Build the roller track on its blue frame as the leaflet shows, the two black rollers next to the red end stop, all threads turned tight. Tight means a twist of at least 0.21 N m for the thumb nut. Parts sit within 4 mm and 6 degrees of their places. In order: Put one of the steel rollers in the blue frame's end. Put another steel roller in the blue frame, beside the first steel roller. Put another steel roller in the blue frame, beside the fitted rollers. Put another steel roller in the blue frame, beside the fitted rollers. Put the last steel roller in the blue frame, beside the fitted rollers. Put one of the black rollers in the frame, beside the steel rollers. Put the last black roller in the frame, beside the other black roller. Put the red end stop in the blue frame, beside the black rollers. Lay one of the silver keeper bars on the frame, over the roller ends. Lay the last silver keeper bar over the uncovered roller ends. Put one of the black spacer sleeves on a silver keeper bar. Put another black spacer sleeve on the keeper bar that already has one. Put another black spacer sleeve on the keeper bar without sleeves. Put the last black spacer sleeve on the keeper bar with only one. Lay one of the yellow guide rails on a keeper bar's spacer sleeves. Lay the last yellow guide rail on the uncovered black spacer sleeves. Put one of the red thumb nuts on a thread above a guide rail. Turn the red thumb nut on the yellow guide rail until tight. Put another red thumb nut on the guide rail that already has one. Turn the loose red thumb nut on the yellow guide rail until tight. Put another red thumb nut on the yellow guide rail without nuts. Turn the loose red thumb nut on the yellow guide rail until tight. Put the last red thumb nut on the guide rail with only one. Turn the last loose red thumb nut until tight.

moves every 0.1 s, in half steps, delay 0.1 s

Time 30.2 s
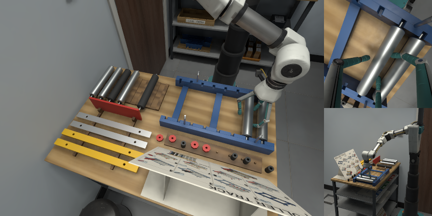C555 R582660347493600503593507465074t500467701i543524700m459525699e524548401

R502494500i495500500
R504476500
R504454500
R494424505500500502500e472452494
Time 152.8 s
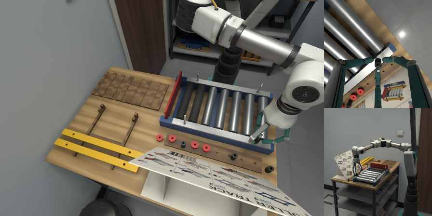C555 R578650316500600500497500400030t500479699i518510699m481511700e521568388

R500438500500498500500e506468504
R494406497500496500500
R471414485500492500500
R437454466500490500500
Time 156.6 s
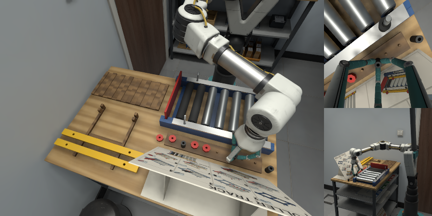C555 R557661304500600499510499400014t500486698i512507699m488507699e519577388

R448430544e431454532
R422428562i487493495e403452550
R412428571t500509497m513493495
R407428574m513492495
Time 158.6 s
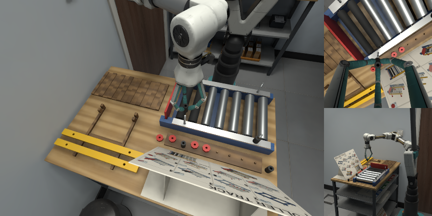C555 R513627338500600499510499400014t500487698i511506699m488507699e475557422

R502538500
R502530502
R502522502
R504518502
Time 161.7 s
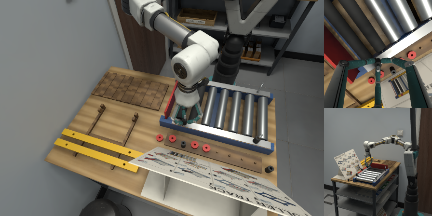C555 R513650338500600499510499400020t500484699i514508699m485508699e473568421

Rt500497500m497502500
Ri502501500
R502494502
R502476502t500499501
R502452502i501500500
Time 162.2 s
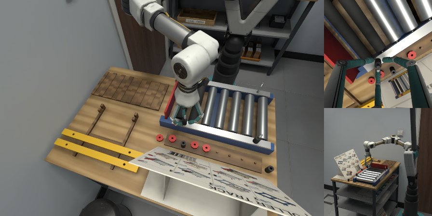C555 R513650338500600499510499400028t500480699i518510699m482511699e473568421

R504418500e506464503
R504396500e508452505
R504394500e510452503
R504412502e508466503
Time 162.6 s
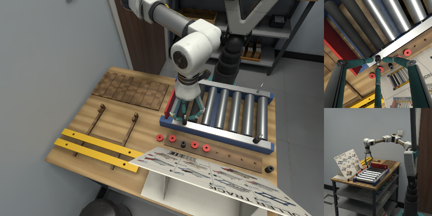C555 R513639338500600499510499400029t500479700i518510699m482511699e474562422

R502444502e506478501
hold
hold
hold
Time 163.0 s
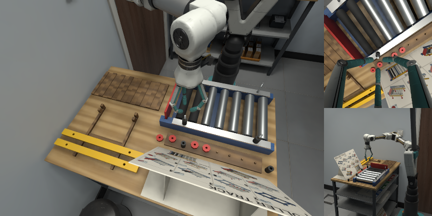C555 R513627338500600499510499400029t500479700i518510699m482511699e475557422

hold
hold
hold
hold
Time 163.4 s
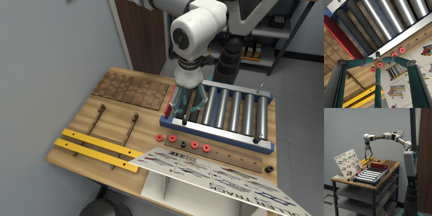C555 R513627338500600499510499400029t500479700i518510699m482511699e475557422

R500498502 B500501500
R498498502 B500502500
R496498502 B499503500
R494496501 B499504500
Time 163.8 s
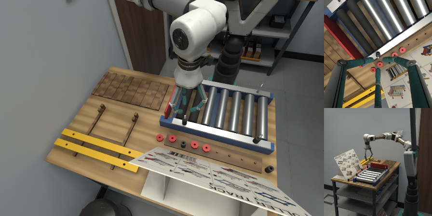C555 R513627338500600499510499400029t500479700i518510699m482511699e475557422

R492496503 B499506500
R488496503 B499507500
R488498503 B498507500
R484498503 B498508500
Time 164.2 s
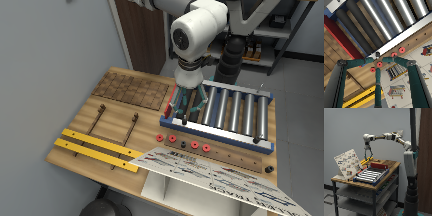C555 R513627338500600499510499400029t500479700i518510699m482511699e477557423

R482498504 B498509500
R478498504 B498510500
R478496504 B497511500
R473496506 B497512499
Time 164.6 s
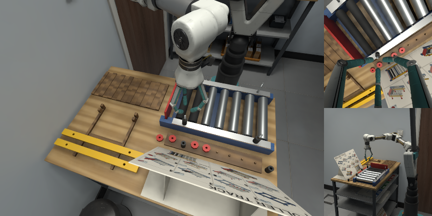C555 R513627338500600499510499400029t500479700i518510699m482511699e479558424

R473496506 B497513499
R472498504 B497513500
R470498503 B497514500
R469498505 B497515500
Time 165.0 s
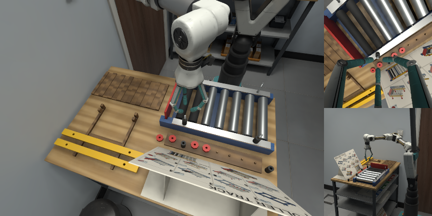C555 R513627338500600499510499400029t500479700i518510699m482511699e483559425

R467498507 B497515500
R467498505 B497516500
R463496505e491500515 B496516500
R461498505 B496517500
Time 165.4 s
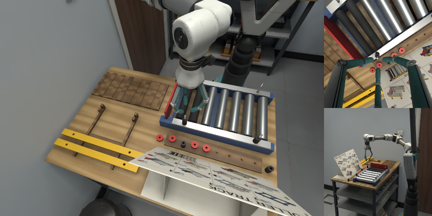C555 R514627338500600499509499400029t500479700i518510699m482511699e487560427

R463496507 B496517500
R461498509 B497517499
R461498507 B496517499
R461496507 B496517500
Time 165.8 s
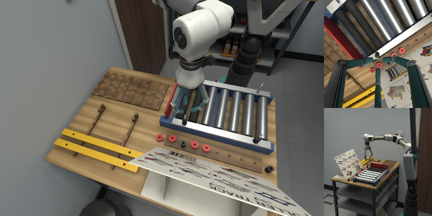C555 R514627338500600499509499400029t500479700i518510699m482511699e493560428

R461496507 B496518500
R461498507 B496518500
R459498507 B496518500
R461498507 B496517500
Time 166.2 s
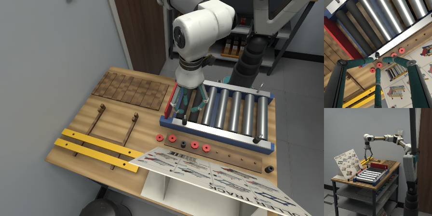C555 R514627338500600499509499400029t500479700i518510699m482511699e499561429

R461496507 B497517499
R461498505 B496517499
R463496505e498500504 B496517500
R465496507 B496516500
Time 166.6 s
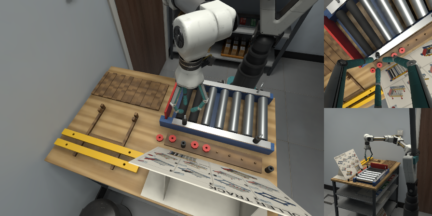C555 R514628338500600500509500400029t500479700i518510699m482511699e505562430

R465496507 B497516500
R465500507 B497515500
R465498505 B497515500
R470496503 B497514500
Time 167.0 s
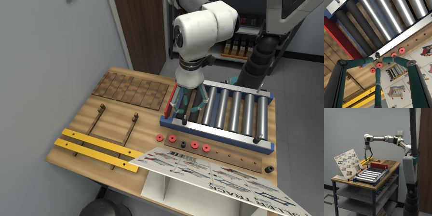C555 R514628338500600500509500400029t500479700i518510699m482511699e511562431

R471496506 B497514500
R473496506 B497513500
R473498506 B497512500
R476496504 B498511500
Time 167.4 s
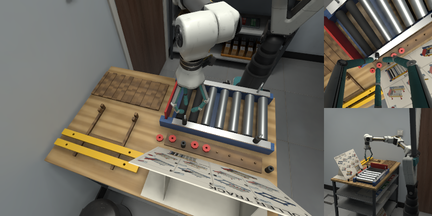C555 R514627338500600499509499400029t500479700i518510699m482511699e517562431

R478498504 B498510499
R480498504 B498509499
R484498505 B498508500
R486496505 B498507500
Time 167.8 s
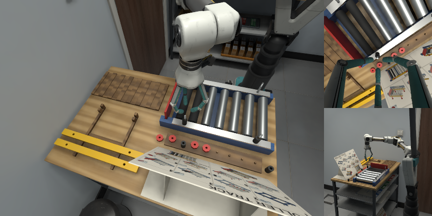C555 R514627338500600499509499400029t500479700i518510699m482511699e521563431

R488498503 B498506500
R490496503 B499506500
R492496503500498500500 B499505500
R496496502
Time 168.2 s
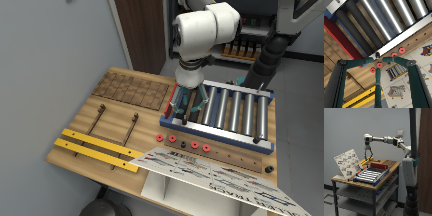C555 R513627338500600499509499400029t500479700i518510699m482511699e523563431

R498496502 B500502500
hold
hold
hold
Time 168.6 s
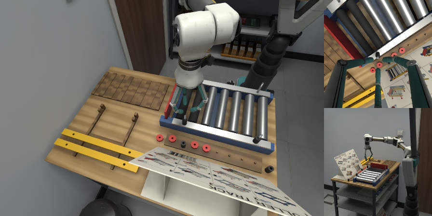C555 R513627338500600500510500400029t500479700i518510699m482511699e524563430

hold
hold
R500510480500508500500
R496526457500518500500
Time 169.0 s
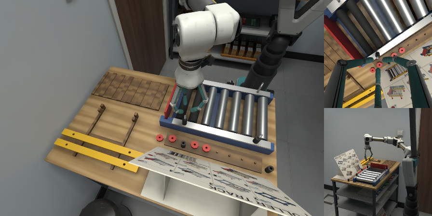C555 R513627338500600499510499400029t500479700i518510699m482511699e524563430

R492546429500530500500
R489560415500536500500
R489574419500540502500
R492582435500542502500
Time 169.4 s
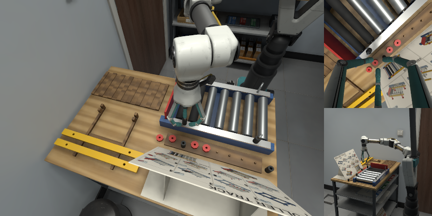C555 R511636326501600500493500400029t500479700i518510699m482511699e530566419

R495578459500536502500
R498564480498528502500e527532464
R501538494498516502500
R502516500
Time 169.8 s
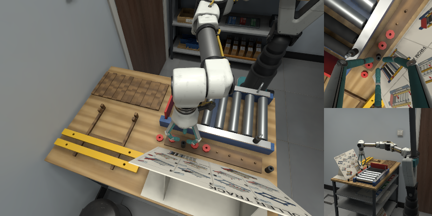C555 R510649319500600501473501404029t500479700i518510699m482511699e539574407

hold
hold
hold
hold
hold
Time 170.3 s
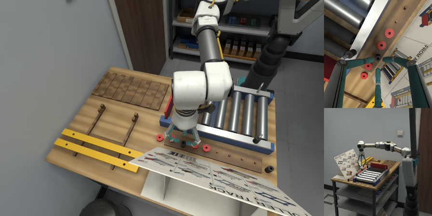C555 R510650318500600500471500404029t500479700i518510699m482511699e539574407

R506496503
hold
R506494504
hold
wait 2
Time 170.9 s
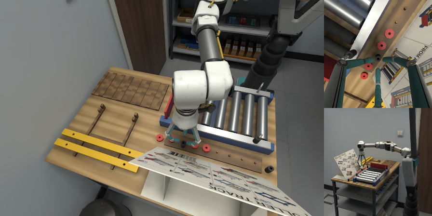C555 R510650318500600500471500404029t500479700i518510699m482511699e538574407

hold
R504516502
R506536501
R506550501
R504550500
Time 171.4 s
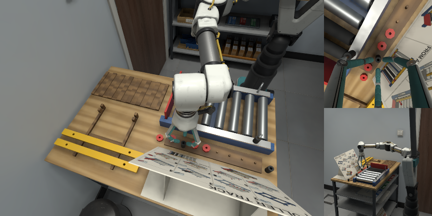C555 R510654318500600500471500404029t500479700i518510699m482511699e539575407

R504538502
R504530504
hold
R502506504
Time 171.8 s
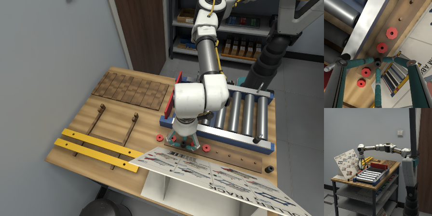C555 R511661318500600500471500404029t500479700i518510699m482511699e539579407

hold
hold
hold
Rt500503500i498499500m502499500
Rt500506500i496498500m504498500
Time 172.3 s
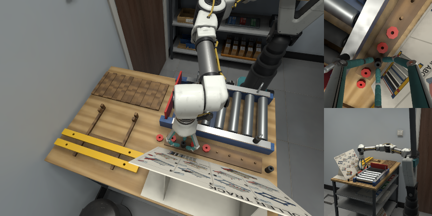C555 R510662318500600500471500404029t500479700i518510699m482511699e539580407

Rt500506500i496498500m504498500
Rt500506500i496498500m504498500
Rt500506500i496498500m504498500
Rt500506500i496498500m504498500
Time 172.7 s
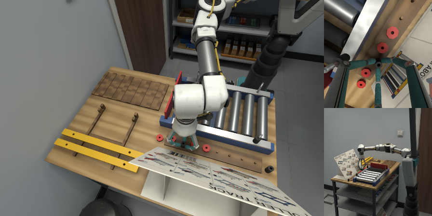C555 R510662318500600500471500404018t500487700i514508699m486508699e539580407

R504496502t500503499i497498499m503498499
Rt500508496i490494496m509494496
Rt500513494i484490493m516490493
Rt500514495i482489493m517490493
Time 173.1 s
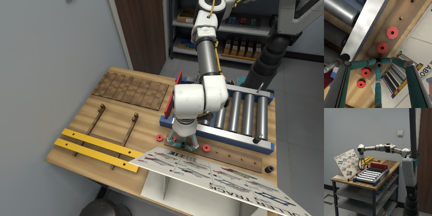C555 R510662318500600500471500404014t500489699i513508700m488507699e539580407

R504494504i482489492
R504476502
R504454504
R505420508t500512496i483489493
